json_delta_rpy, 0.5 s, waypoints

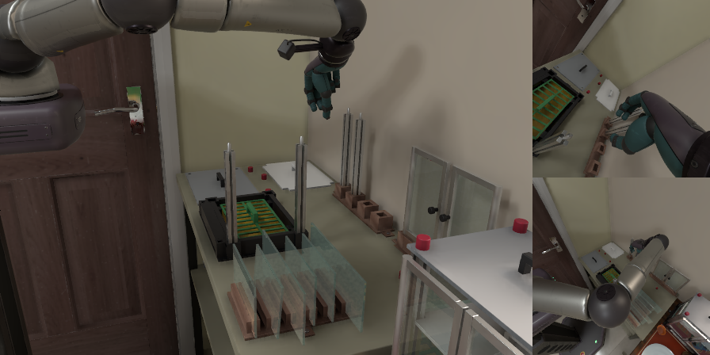R 643 -48 298, 20 14 -97, 1 99 14, 34, tips 15 23 124, 23 71 125, 7 72 125, -10 40 66, -21 39 59. Base. Camera 245 -941 506, 27 90 -35, 96 -29 -1

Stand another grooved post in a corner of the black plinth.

{"arm": {"position": {"x": 143.5, "y": 101.8, "z": -16.5}, "rotation": {"roll": -7.9, "pitch": -26.9, "yaw": -0.2}, "thumb": {"thumb_x": 0.1, "thumb_y": 0.0, "thumb_z": 0.0}, "index": {"index_x": 0.0, "index_y": -0.1, "index_z": 0.0}, "middle": {"middle_x": 0.0, "middle_y": -0.2, "middle_z": -0.1}, "ring": {"ring_x": 0.0, "ring_y": 0.1, "ring_z": -0.5}, "little": {"little_x": 0.2, "little_y": 0.0, "little_z": 0.1}}}
